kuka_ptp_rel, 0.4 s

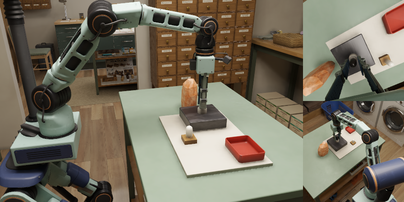R joints 29 36 34 72 -19 78 -164, 593 -78 103, 0 1 -100, -20 -98 -1, 32. Torso joints 226. Base. Camera 251 -984 499, 15 91 -38, 99 -17 -3

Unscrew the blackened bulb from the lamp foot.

PTP_REL {A1 -6.05, A2 -1.75, A3 -10.06, A4 -0.13, A5 5.53, A6 -0.83, A7 44.07}
